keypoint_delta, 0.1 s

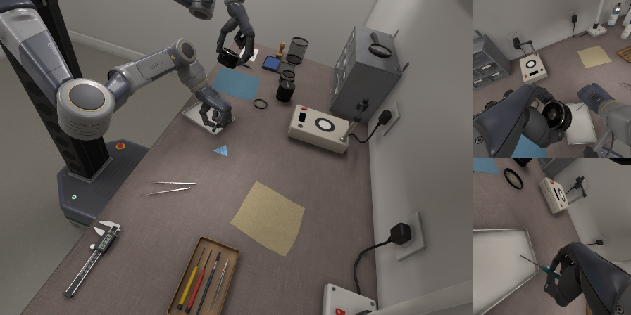R 23 554 587, 3 93 -36, 100 -4 -5, 0, tips 18 35 107, 19 54 109, 7 45 64, -10 43 57, -22 42 52. L 41 384 738, -33 91 -26, -92 -24 31, 54, tips 15 -12 124, 24 -82 126, 6 -80 125, -10 -43 56, -22 -41 51. Camera 596, 12 75 65, 99 -16 0

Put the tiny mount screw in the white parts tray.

R500501500t500505498i500496498m500500500l500500500 L500499500513505496486497505t503458487i498522497m500522493r500500500l500500500
